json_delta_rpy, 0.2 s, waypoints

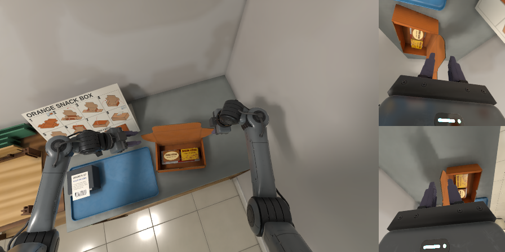R 534 -35 216, 9 17 -98, -94 -31 -14, 30. L 417 298 201, 44 -49 -75, 83 55 13, 35. Base. Head 12 68. Camera 216 12 977, 37 8 -93, 21 -98 0

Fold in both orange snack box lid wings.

{"right": {"position": {"x": 3.3, "y": 4.6, "z": -0.1}, "rotation": {"roll": 0.1, "pitch": 0.0, "yaw": -0.3}}, "left": {"position": {"x": 9.5, "y": 2.2, "z": -0.4}, "rotation": {"roll": 0.0, "pitch": 0.1, "yaw": 0.0}}, "head": {"pan": -0.1, "tilt": 0.0}}
